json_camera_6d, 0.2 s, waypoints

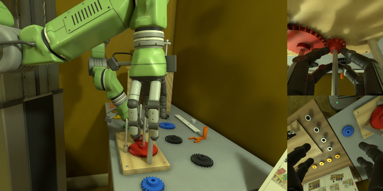R 15 54 354, 3 98 18, 24 -18 95, 100, tips 18 -58 146, 18 58 146, -18 58 146, -18 -58 146. L -6 148 669, 52 81 26, -15 -21 97, 21, tips 18 18 147, 18 -19 147, -18 -7 143, -18 6 143. Base. Camera 335, 5 -98 -20
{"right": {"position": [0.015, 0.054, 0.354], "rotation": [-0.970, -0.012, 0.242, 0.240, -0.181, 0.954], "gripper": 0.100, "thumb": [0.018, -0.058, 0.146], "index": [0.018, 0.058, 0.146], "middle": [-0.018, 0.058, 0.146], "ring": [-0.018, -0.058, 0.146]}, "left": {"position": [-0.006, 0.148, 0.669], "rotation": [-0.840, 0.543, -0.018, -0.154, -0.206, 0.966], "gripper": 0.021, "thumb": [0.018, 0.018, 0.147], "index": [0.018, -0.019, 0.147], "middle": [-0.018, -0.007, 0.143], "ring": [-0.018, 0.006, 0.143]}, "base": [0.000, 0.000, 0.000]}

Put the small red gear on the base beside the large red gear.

{"right": {"position": [0.015, 0.054, 0.354], "rotation": [-0.970, -0.011, 0.242, 0.240, -0.181, 0.954], "gripper": 0.100, "thumb": [0.018, -0.058, 0.146], "index": [0.018, 0.058, 0.147], "middle": [-0.018, 0.058, 0.147], "ring": [-0.018, -0.057, 0.147]}, "left": {"position": [-0.007, 0.153, 0.670], "rotation": [-0.841, 0.541, -0.019, -0.154, -0.204, 0.967], "gripper": 0.006, "thumb": [0.018, 0.006, 0.142], "index": [0.017, -0.004, 0.142], "middle": [-0.018, -0.003, 0.141], "ring": [-0.018, 0.003, 0.141]}, "base": [0.000, 0.000, 0.000]}
